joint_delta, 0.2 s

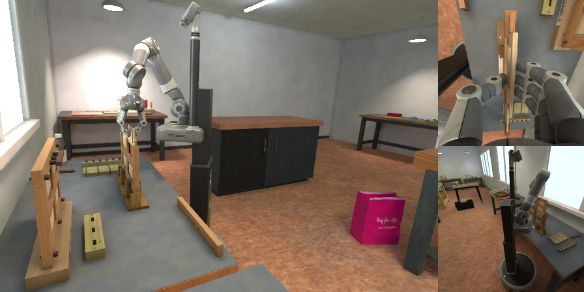R joints -12 26 76 115 -54 71 53, 191 449 343, 7 5 -100, 85 52 9, 9, tips 0 -17 176, 30 15 178, 0 15 178, -30 15 178. Torso joints 873. Base. Camera -308 1630 567, 6 -97 -22, -100 -7 5

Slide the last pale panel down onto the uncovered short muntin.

R482512478511490478521491t500520491i500489496m500487494r500490496 B500500500
